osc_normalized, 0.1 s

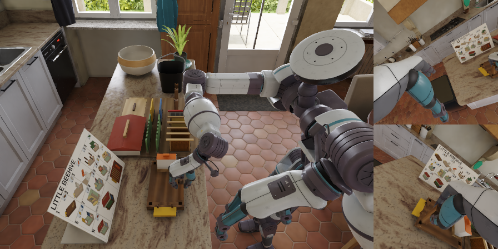R 641 183 1129, 2 -1 -100, 99 -12 2, 7, tips 22 38 153, 24 76 154, 9 56 78. L 526 544 1492, 0 0 -100, -100 0 0, 119, tips 21 14 152, 30 -130 154, 6 -130 154. Base. Camera 712 767 1986, -12 -74 -66, -99 14 2

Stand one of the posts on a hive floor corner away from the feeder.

[0.001, 0.003, -0.033, 0.000, 0.000, 0.000, 1.00, 0.000, 0.000, 0.000, 0.000, 0.000, 0.000, 0.000, 0.000, 0.000, 0.000, 0.000, 0.000, 0.000, 0.000, 0.000, -1.00, 0.000, 0.000, 0.000, 0.000, 0.000, 0.000, 0.000, 0.000, 0.000, 0.000, 0.000, 0.000]
